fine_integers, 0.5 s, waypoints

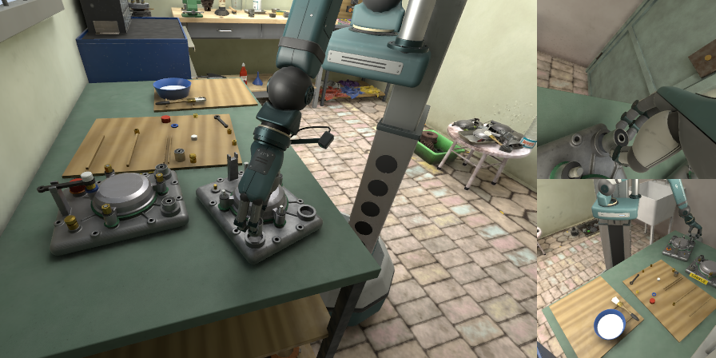R 60 622 881, 9 1 -100, -10 100 0, 19, tips 15 30 124, 24 65 125, 5 62 125. Base. Camera -133 946 1251, 38 -71 -59, -86 -50 6
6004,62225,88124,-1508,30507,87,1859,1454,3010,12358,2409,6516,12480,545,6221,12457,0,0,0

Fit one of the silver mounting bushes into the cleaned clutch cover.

5795,62460,86817,-1501,30501,80,387,1629,5011,11662,2222,5431,12181,544,5350,12094,-13,0,0
